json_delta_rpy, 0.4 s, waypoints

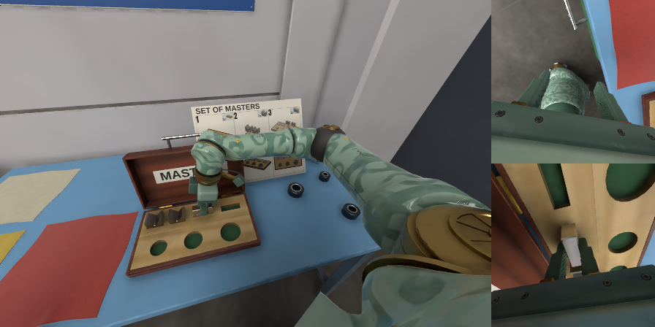R 513 -142 847, 9 22 -97, -91 41 1, 20. L 405 290 908, 1 -1 -100, 51 -86 1, 70. Base. Head -38 38. Camera 190 -53 1261, 62 -48 -62, -62 -79 0

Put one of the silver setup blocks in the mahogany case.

{"right": {"position": {"x": -0.2, "y": -0.1, "z": -5.7}, "rotation": {"roll": 0.2, "pitch": -0.2, "yaw": 0.7}, "grip": 0.08}, "left": {"position": {"x": -0.5, "y": 0.1, "z": 0.1}, "rotation": {"roll": -0.1, "pitch": -0.4, "yaw": 0.5}}, "base": {"forward": 0.1, "left": 0.2, "turn_left": 0.0}}
